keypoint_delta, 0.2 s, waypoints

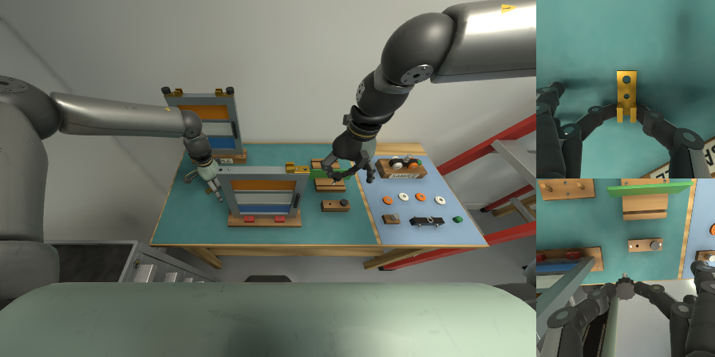R 197 400 297, 2 100 1, 100 -2 2, 19, tips 0 -20 144, 23 82 144, 0 17 146, -23 80 144. L -224 631 412, 0 100 0, -66 1 75, 16, tips 0 19 144, 23 -77 145, 0 -15 145, -23 -87 141. Base. Head 0 55. Camera 647, 0 82 57, 100 0 0

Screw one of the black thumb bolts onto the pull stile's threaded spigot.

R479458495518500491484500509t500514495i500498501m500478491r500499501 L500501500510500490490500512t500481492i500500500m500527486r500500500 B500500500
